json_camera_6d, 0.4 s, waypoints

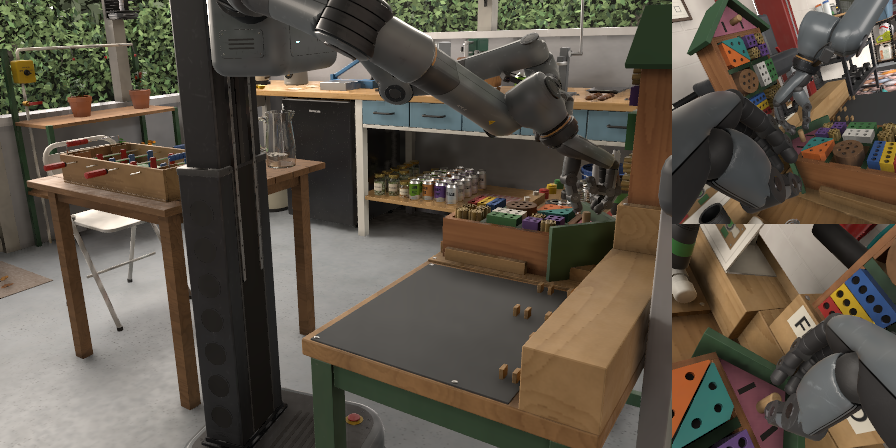R 451 -36 1135, 5 95 29, 100 -4 -7, 16, tips 17 30 123, 25 63 125, 6 63 125, -13 40 66. L 446 -197 1368, -24 95 -19, -18 14 97, 10, tips 17 -34 123, 25 -60 124, 6 -60 125, -14 -60 121. Base. Camera 441, -3 -96 -29
{"right": {"position": [0.451, -0.036, 1.135], "rotation": [0.055, -0.298, 0.953, 0.997, -0.036, -0.069], "gripper": 0.016, "thumb": [0.017, 0.030, 0.123], "index": [0.025, 0.063, 0.125], "middle": [0.006, 0.063, 0.125], "ring": [-0.013, 0.040, 0.066]}, "left": {"position": [0.446, -0.197, 1.368], "rotation": [-0.953, -0.271, -0.134, -0.177, 0.145, 0.973], "gripper": 0.010, "thumb": [0.017, -0.034, 0.123], "index": [0.025, -0.060, 0.124], "middle": [0.006, -0.060, 0.125], "ring": [-0.014, -0.060, 0.121]}, "base": [0.000, 0.000, 0.000]}

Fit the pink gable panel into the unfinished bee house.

{"right": {"position": [0.451, -0.053, 1.130], "rotation": [0.056, -0.299, 0.953, 0.997, -0.035, -0.069], "gripper": 0.016, "thumb": [0.016, 0.030, 0.123], "index": [0.025, 0.063, 0.125], "middle": [0.006, 0.063, 0.125], "ring": [-0.013, 0.040, 0.066]}, "left": {"position": [0.446, -0.197, 1.368], "rotation": [-0.953, -0.271, -0.134, -0.177, 0.145, 0.973], "gripper": 0.010, "thumb": [0.016, -0.034, 0.124], "index": [0.024, -0.060, 0.125], "middle": [0.006, -0.060, 0.125], "ring": [-0.014, -0.060, 0.121]}, "base": [0.000, 0.000, 0.000]}
